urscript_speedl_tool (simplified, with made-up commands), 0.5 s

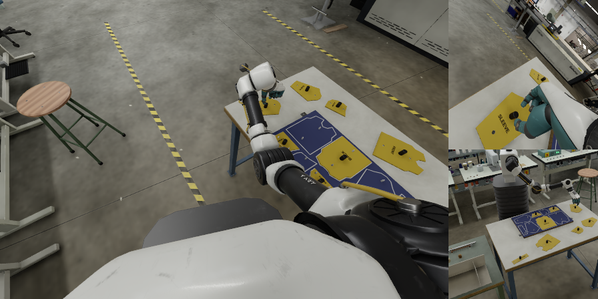R 198 584 591, 3 100 2, 69 -3 72, 16, tips 15 25 124, 15 69 125, 6 44 74, -10 40 66, -22 39 59. Base. Camera 1489, 0 87 49, 100 0 0

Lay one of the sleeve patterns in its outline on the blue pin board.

speedl(in_tool([-0.001, 0.000, 0.005, 0.00, 0.00, 0.00]), a=5)
rq_move(213)
set_thumb([0.000, 0.000, 0.000])
set_index([0.000, 0.000, 0.000])
set_middle([0.000, 0.000, 0.000])
set_ring([0.000, 0.000, 0.000])
set_little([0.000, 0.000, 0.000])
set_base([0.000, 0.000, 0.000])
